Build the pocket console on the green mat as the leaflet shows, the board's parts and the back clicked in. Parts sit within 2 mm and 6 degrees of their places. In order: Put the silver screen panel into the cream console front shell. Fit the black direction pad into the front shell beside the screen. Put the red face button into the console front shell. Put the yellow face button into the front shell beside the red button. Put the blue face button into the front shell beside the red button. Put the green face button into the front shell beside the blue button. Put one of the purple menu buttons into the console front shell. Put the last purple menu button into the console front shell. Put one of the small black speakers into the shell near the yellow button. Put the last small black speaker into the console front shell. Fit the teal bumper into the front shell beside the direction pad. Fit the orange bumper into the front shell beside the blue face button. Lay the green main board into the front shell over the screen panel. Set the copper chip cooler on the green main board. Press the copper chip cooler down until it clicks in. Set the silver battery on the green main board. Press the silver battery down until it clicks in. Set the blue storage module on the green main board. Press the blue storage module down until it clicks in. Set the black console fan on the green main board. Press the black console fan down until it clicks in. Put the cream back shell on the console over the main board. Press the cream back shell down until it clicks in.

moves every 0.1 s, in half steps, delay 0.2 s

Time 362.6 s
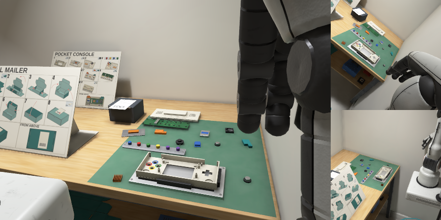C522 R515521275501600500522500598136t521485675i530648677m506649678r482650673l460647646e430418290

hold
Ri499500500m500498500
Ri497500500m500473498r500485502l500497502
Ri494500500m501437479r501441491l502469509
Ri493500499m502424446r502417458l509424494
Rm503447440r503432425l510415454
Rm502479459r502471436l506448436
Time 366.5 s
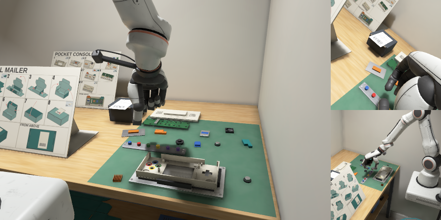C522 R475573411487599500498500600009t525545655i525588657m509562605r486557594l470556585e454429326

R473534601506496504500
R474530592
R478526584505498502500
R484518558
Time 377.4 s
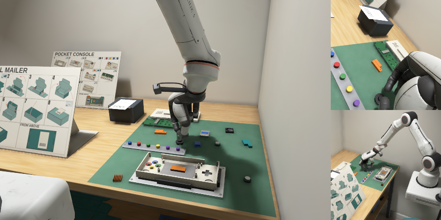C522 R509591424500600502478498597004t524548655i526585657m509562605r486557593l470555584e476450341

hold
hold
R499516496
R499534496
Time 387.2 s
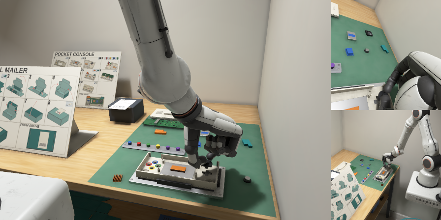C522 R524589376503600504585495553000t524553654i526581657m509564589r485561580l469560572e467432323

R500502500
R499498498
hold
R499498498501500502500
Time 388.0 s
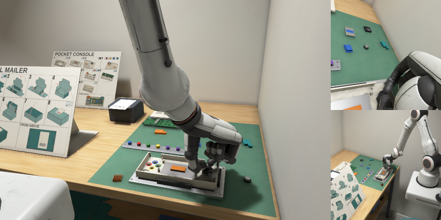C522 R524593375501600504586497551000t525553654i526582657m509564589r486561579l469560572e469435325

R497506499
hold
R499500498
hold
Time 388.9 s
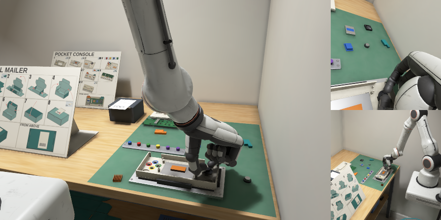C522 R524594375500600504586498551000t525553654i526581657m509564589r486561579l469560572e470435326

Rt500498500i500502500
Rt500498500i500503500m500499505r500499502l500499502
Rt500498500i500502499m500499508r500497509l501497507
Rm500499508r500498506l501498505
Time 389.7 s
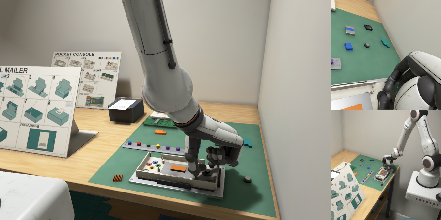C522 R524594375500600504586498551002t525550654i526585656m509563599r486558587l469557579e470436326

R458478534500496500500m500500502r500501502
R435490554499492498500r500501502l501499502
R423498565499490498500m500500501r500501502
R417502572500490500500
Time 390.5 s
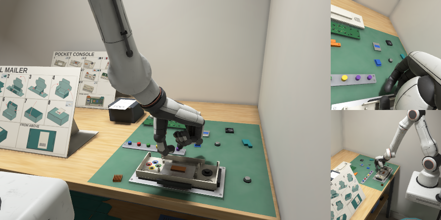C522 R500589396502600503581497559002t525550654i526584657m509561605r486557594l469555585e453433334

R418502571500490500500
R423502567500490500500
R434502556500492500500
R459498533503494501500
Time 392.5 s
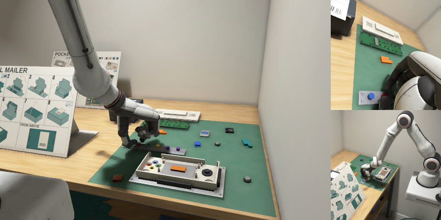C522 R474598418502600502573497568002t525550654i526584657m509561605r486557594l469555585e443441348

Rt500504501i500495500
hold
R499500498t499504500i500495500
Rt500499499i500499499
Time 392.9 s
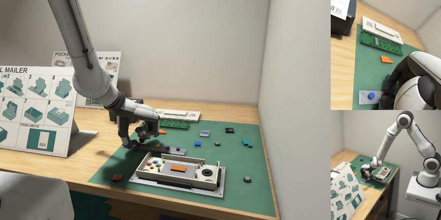C522 R474598418502600502573497568000t525552655i526582657m509561605r486557594l469555585e443441349

R501500497t500500499m500500498r500500498l501501498
Ri500499499m500500497r500501497l501501497
Rt500501500i500498500m500500496r500501496l501501497
Rl500500498
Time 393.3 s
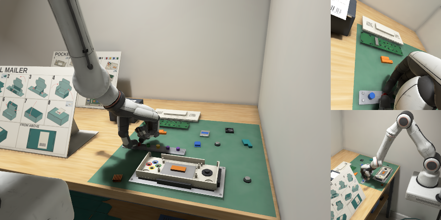C522 R474598418502600502573497568000t525552654i526580656m509562603r486557592l470556583e443441349

R499498498m500500498r500500498
R499498498t500502499l500500499
R499496498m500500499
hold
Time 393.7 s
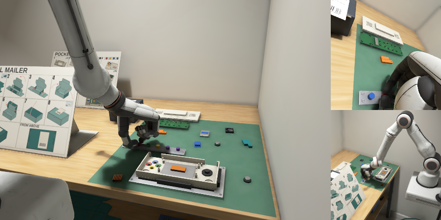C522 R474597418502600502573497568000t524552655i526580657m509562601r486558589l469556581e443441349

R501494497
R501494497
R499494498
R499492498
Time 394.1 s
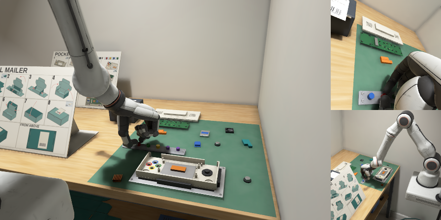C522 R474597418502600502573497568000t524552654i526580657m509562600r486558589l469556580e443441348

R499482498
R502472495500498500500
R507462480501488502500
R516458464500480504500
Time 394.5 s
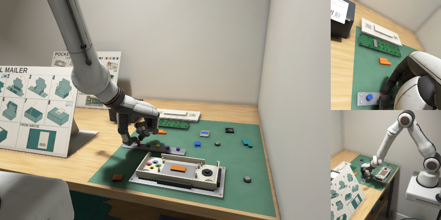C522 R474593418502600503573497568000t524552654i526580657m509562600r486558589l469556580e442438345

R518472454500478504500
R519488450500480504500
R518496448500482504500
R519496450500482504500
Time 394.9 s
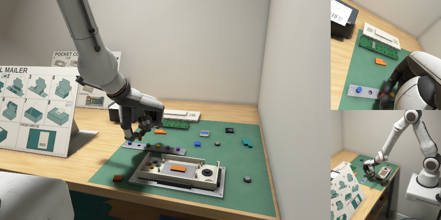C522 R477587409500600502562498579000t524552654i526580657m509562600r486558589l469556580e446432335

R517498450500482504500
R517498450500480504500
R518498452500480504500
R519504450500480504500
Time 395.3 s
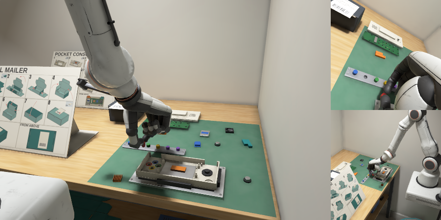C522 R481587398497600502550500587000t524552654i526580657m509562600r486558589l469556580e451429329

R517512446498478505500
R512522459500484504500
R505530481499492503500
R499526498
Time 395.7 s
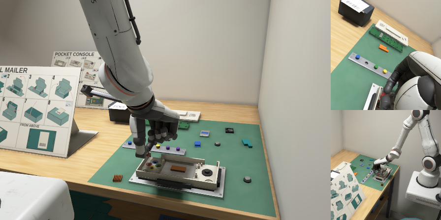C522 R485590388494600501537501593000t524552654i526580657m509562600r486558589l469556580e458430325

hold
R499500498
hold
hold
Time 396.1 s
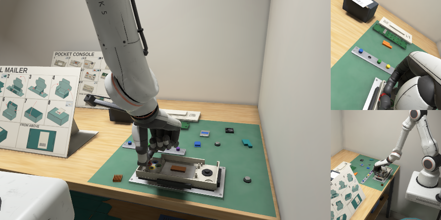C522 R485593388493600500536502593000t524552654i526580657m509562600r486558589l469556580e461432328

R500500500
R502502499502502499500
R502504499
R500504500
R500504500
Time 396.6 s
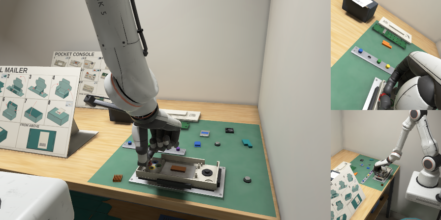C522 R485594388493600501537502593000t524552654i526580657m509562600r486558589l469556580e461432328

R499504498
R499504498
hold
hold
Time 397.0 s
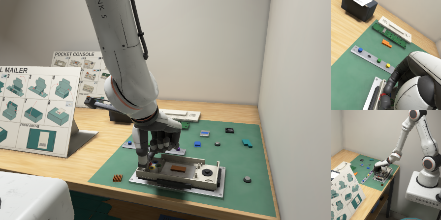C522 R485595388493600501537501593000t524552654i526580657m509562600r486558589l469556580e462433329

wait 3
R497498499
hold
hold
Rt500501500i500498499
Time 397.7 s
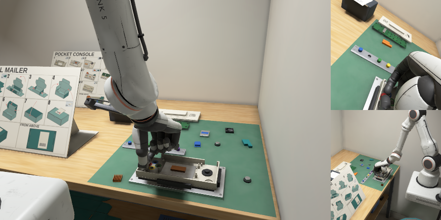C522 R485595388493600501537501593000t524552654i526580657m509562600r486558589l469556580e462433329

Ri500499499
Rt500499500i500501500
hold
Rt500498499i500502500
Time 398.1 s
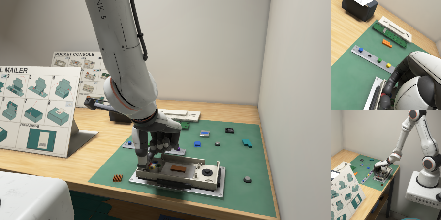C522 R485595388493600501537501593000t524552655i526579657m509562600r486558589l469556580e462433329

Rt500498500i499504500m500500501r500500501l500500501
hold
Rm500500503r500500503l500500502
Rm500500503r500500503l501500502
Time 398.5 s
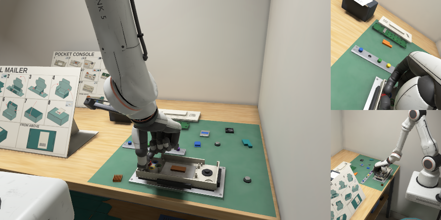C522 R485595388493600501537501593000t524551654i526582657m509562600r486558589l469556581e462433329

R500490500m500500503
R500474500m500500502r500500502l501499502
R502470516499494498500m499500502
R508478542500486496500
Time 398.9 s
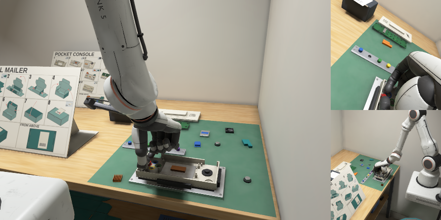C522 R485594388493600501537501593002t524550654i525584657m509561603r486557592l470556583e461433329

R515490569502480495500m500501501
R518500588503476492500
R518504588503476492500
R514504574504480494500
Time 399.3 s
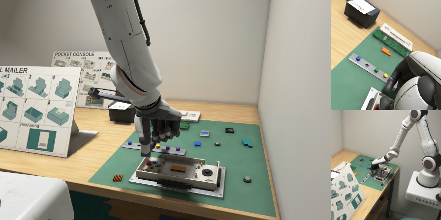C522 R487590397496600501528500596002t524550654i525584657m509561605r486557594l470555584e460432329

R511500549505486496500
hold
R501496502
hold
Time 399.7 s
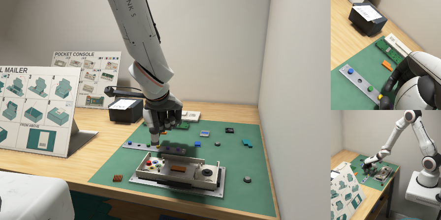C522 R490591413501600502513498599002t524550654i525584657m509562605r486557594l470555584e462438336

hold
R499512498
R499530498
R499536498
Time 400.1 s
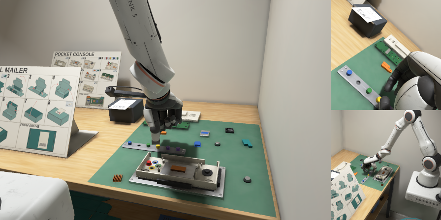C522 R490591414501600503513497599002t524550654i525584657m509562605r486557594l470555584e462438336

R501524497502500499500
R501510497
R499504498
hold
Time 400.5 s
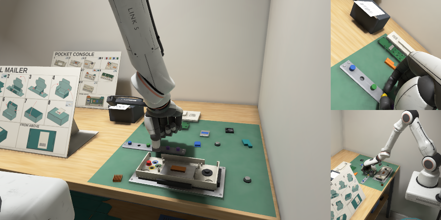C522 R491597414501600503513497599002t524550654i525584657m509562605r486557594l470555584e465442340

hold
R499496498i500499500
Rt500505500i501495500
hold
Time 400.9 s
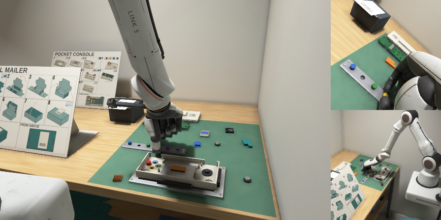C522 R491598414501600504513496599002t524550654i525584657m509562605r486557594l470555584e465443341

Ri501494499
R499498498t500499500i500498499
Rt500500499m500500498r500500498l500501498
Rm500500496r500500497l500501497
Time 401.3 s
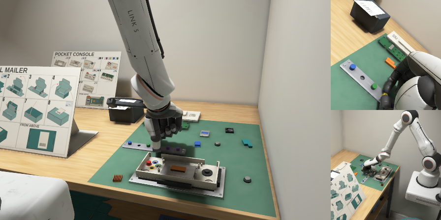C522 R491598414501600504513496599000t524553655i526581657m509562605r486557594l470555584e465442340

Rm500500496r500500496
Rm500500497l500500498
hold
R499496498
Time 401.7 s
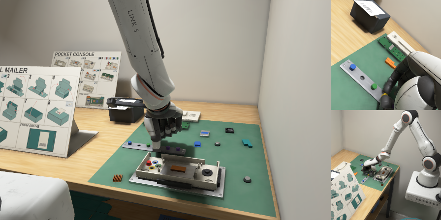C522 R491598414501600504513496599000t524552654i526580657m509562601r486557590l470556581e465442340

Rr499501499l501500499
R499494498i500498499m500500499
R499494498
R499494498
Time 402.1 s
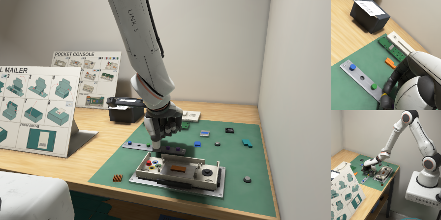C522 R491597414501600504513496599000t524552654i526580657m509562600r486558589l470556580e465442340

R499494498
R499492498
R499484498
R500472496
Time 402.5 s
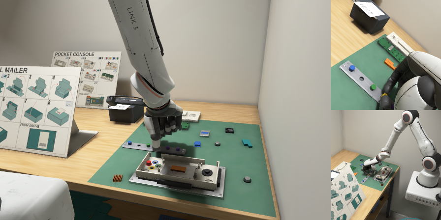C522 R491596414501600504513496599000t524552654i526580657m509562600r486558589l470556580e465441340

R497462482498506501500
R494462464496514501500
R493472440494520502500
R491486422493524503500
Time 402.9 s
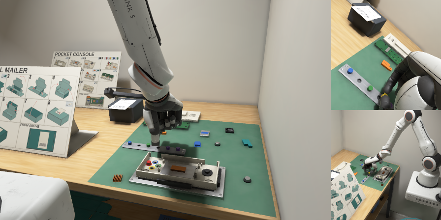C522 R490590411501600503516497599000t524552654i526580657m509562600r486558589l470556580e462438336

R489494414493524503500
R489500412493524503500
R490508426493520503500
R492516441494516502500
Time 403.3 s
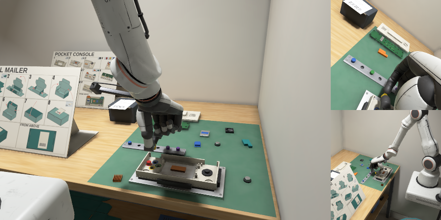C522 R488587394499600499533501594000t524552654i526580656m509562600r486558589l470556580e457430327

R497526467496510501500
R500532489
R500522500
hold
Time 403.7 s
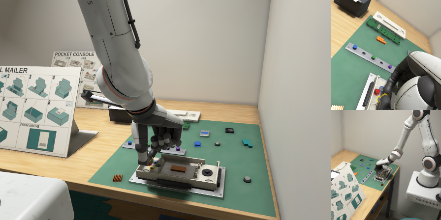C522 R487591384496600497543504590000t524552654i526580656m509562600r486558589l470556580e457429324

R499498498
hold
hold
R499500498
R501502497
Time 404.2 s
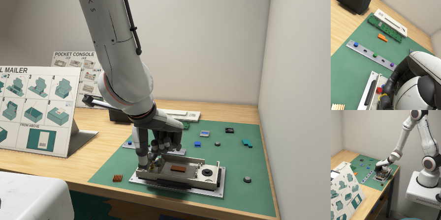C522 R487593384497600496543505590000t524552654i526580656m509562600r486558589l470556580e459431327

R501504497
R500506500
R498506501
R499504498
hold
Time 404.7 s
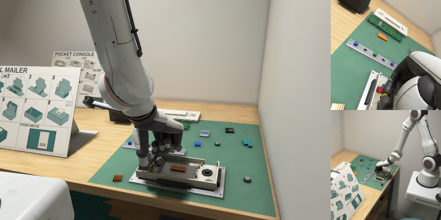C522 R487595384497600496543505590000t524552654i526580656m509562600r486558589l470556580e460432328

hold
hold
Ri500499500
Rt501500500i500499500
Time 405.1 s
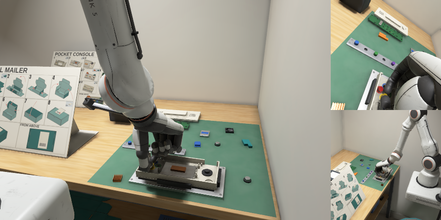C522 R487595384497600496543505590000t524552654i526580656m509562600r486558589l470556580e460432328

Rt500499500i500501500
Rt500498500i500502500
Rt500497500i500504500
Rt500499500m500500503r500500502l500500502
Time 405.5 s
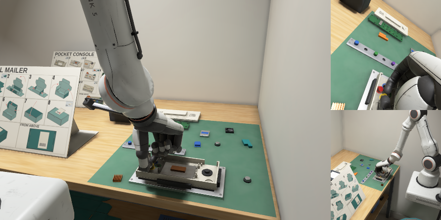C522 R487595384497600496543505590000t524551654i526580657m509562600r486558589l470556580e460432328

Rr500500503
Rm499500503r500500503l500500502
R500490500m499500503r500500503l501500502
R500476500r500499502
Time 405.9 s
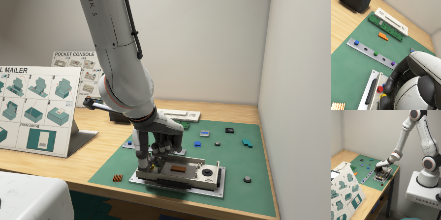C522 R487595384497600496543505590002t524550654i526584657m509562602r486558591l469556582e460432328

R492470512500492500500i499500500m500500502l501499502
R477476535502480499500
R466486556504470499500
R462496567504466499500
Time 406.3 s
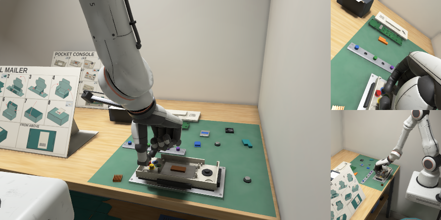C522 R486590386497600496539504592002t524550654i525584657m509562605r486557593l470555584e457430325

R459502570504464499500
R457504571506462500500
R459502570506462500500
R457502571507464502500
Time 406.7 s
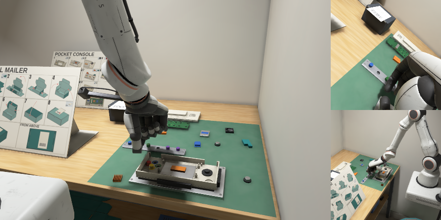C522 R476590403500600498510502600002t524550654i525584657m509562605r486557594l470555585e455432332

R459502570507464502500
R465502563507466502500i501500500
R474502547505476502500m499500501
R488500518503490501500
